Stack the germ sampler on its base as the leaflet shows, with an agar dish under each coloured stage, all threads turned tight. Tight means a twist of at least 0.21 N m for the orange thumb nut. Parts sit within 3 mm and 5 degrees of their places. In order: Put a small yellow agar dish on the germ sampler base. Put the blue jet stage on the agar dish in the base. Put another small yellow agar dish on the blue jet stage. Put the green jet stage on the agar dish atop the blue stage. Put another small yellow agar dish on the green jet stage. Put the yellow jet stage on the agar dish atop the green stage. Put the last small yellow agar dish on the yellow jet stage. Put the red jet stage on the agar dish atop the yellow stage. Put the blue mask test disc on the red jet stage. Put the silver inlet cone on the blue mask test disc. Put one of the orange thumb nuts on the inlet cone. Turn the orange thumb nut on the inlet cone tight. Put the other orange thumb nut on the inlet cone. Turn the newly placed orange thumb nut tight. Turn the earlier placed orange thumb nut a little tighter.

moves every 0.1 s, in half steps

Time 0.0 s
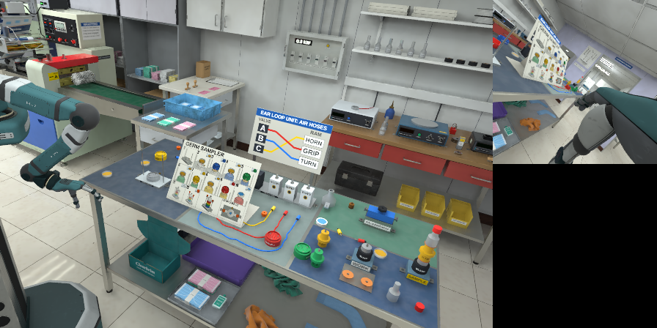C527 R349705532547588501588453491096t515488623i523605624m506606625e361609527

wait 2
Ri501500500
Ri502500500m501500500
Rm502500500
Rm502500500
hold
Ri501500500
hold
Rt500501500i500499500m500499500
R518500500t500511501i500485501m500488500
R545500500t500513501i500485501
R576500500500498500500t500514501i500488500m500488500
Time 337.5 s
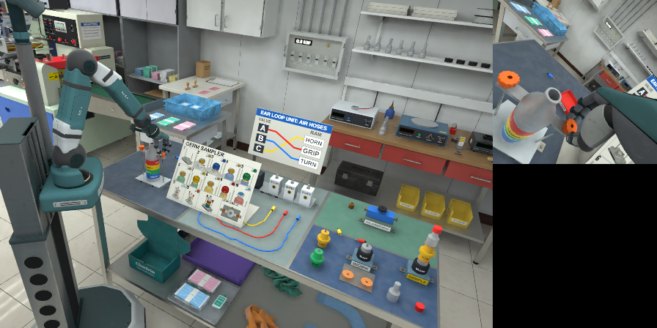C527 R406686618501600500559500581016t507531623i525561625m507563625e357567546

R506498492524552528500
R506498492528552525500t516528489m498485494
R505500489530552524500
R505502489533552523500t518528489
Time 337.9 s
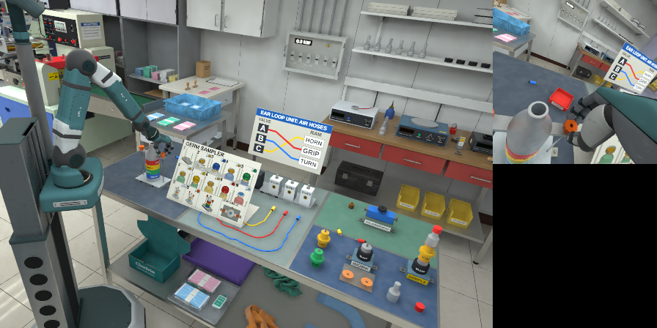C527 R406686618487597522584499554016t507532623i524562625m506564625e357567545

R503502490537548521500
R503502490537544516500
R501502494526528511500t519527489i497484494
Ri496482493
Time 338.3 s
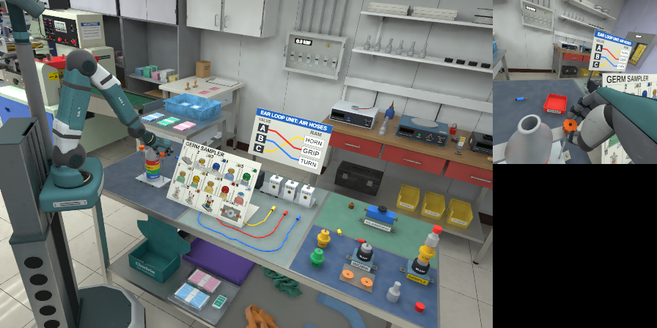C527 R406686617485589544595500532016t507533622i525564626m505563625e357567545

hold
Rt520527489
Rt513521493i497486495m500489496
R502500501498498499500t506507499i499495499m500496499
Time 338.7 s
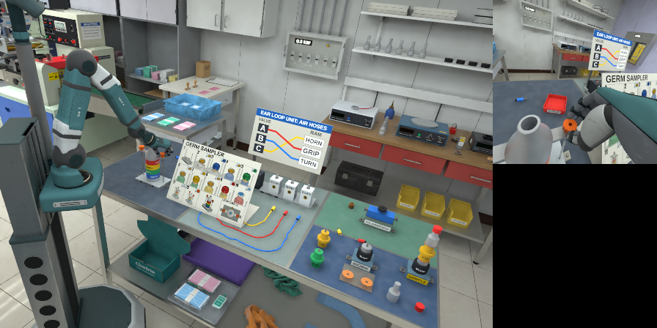C527 R406686617485589544595500532016t508533622i525564626m505563625e357567545

R502500501496496498500t500499500i500501500m500501500
R502500501496496498500t500497500i500503500m500503500
R502496501t501500500i500500499m500501500
R500474500t501499500i500502500m500502500
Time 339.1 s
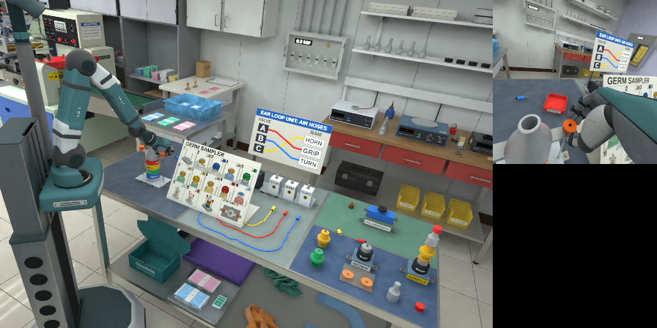C527 R407685617485590541594499534021t507530623i525566626m505566625e357567544

R498448499496496498500t503491500i500509499m500509500
R494440495490488493500t506475501i499520500m501523500
R488448487483480489500t506475501i499521499m501521500
R487460486480474487500t504484501i499514500
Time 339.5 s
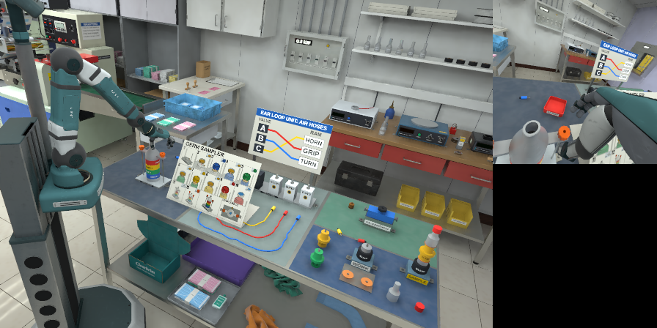C527 R405674615486594533590498544065t513507624i525587625m506587625e349564536

R486464488480472486500t503494500
R486464488480472486500
R487464486481474488500t501500500
R487464486481474488500
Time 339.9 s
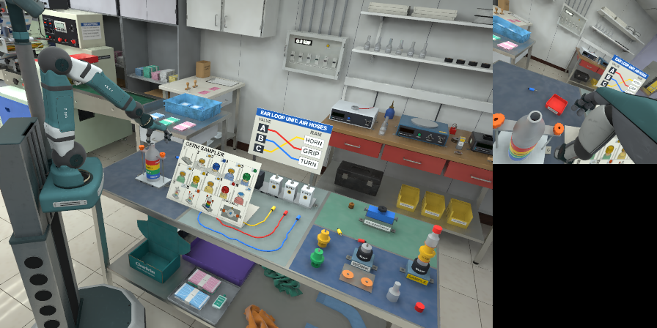C527 R403667612491598517579496561070t515504624i524590626m506589625e343563528

R486466488481472488500
R484466487482470486500
R486466488484472487500
R488472489485478490500
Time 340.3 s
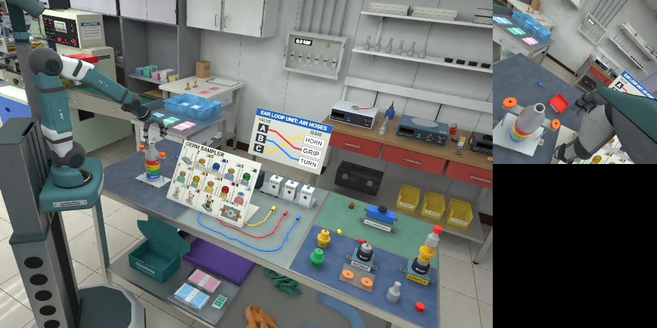C527 R400660609498600504565498576070t515504624i524590626m506589625e339564522

R491480491488482494500
R495490497
hold
hold
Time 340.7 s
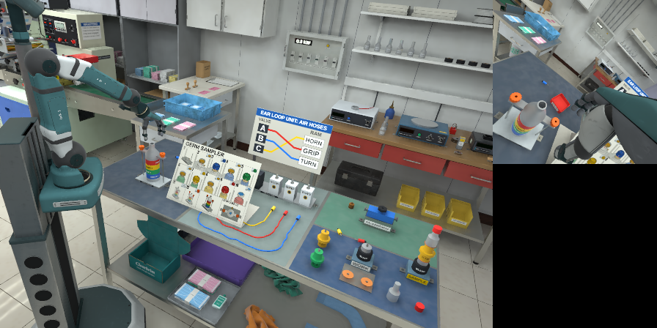C527 R399658608500600500560500580070t515504624i524590626m506589625e337564521

R500500500
hold
hold
hold
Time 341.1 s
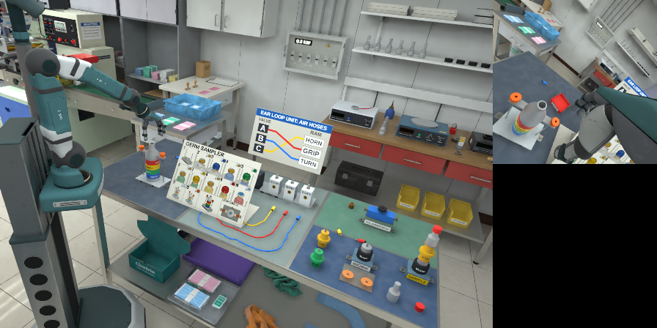C527 R399658608500600500560500580070t515504624i524590626m506589625e337564521

hold
hold
hold
hold
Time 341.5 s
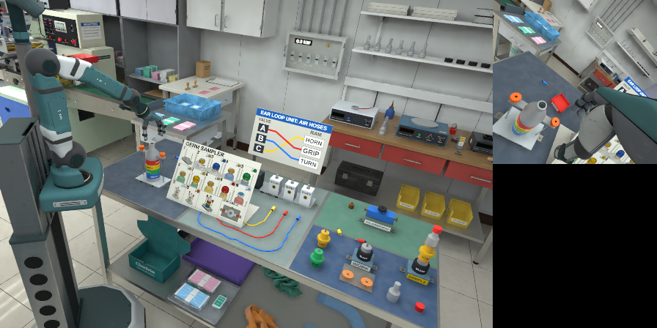C527 R399658608500600500560500580070t515504624i524590626m506589625e337564521

done
